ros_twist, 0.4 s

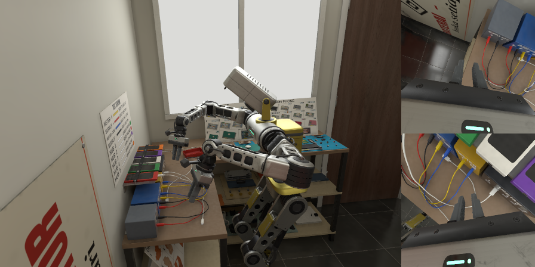R 516 -96 152, 25 32 -92, 78 -62 0, 17. L 447 370 205, 43 6 -90, 14 -99 0, 21. Base. Camera 448 1152 740, -6 -94 -34, -99 8 -6

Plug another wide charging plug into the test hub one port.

right_twist: {linear: {x: -0.036, y: -0.146, z: -0.035}, angular: {x: -0.06, y: 0.02, z: 0.71}}
right_gripper: {position: 0.017}
left_twist: {linear: {x: 0.000, y: 0.000, z: 0.000}, angular: {x: 0.00, y: 0.00, z: 0.00}}
left_gripper: {position: 0.021}
cmd_vel: {linear: {x: 0.000, y: 0.000}, angular: {z: 0.000}}
